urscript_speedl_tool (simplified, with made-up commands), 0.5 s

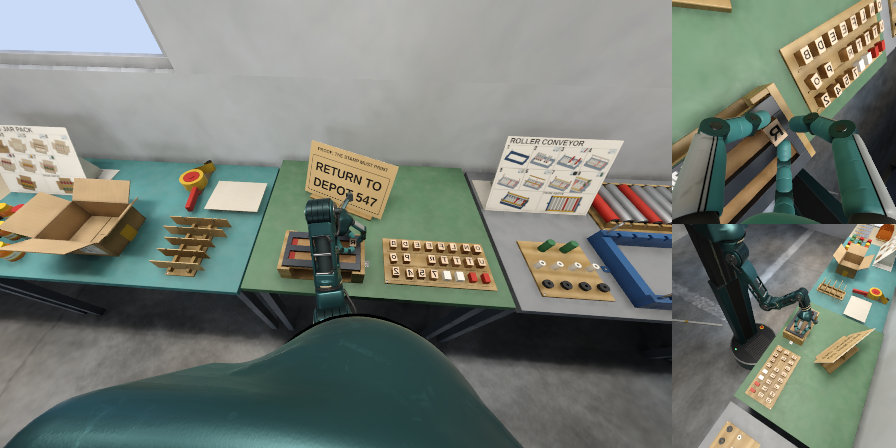R 63 626 392, 54 84 -3, 36 -27 -89, 31, tips 0 -27 152, 14 8 148, -24 14 152. Base. Camera 1554, 0 81 59, 100 0 0

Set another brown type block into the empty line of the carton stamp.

speedl(in_tool([0.008, 0.005, -0.015, 0.00, 0.00, 0.00]), a=5)
rq_move(186)
set_thumb([0.000, 0.000, 0.000])
set_index([0.019, 0.011, 0.007])
set_middle([0.000, 0.000, 0.000])
set_base([0.000, 0.000, 0.000])
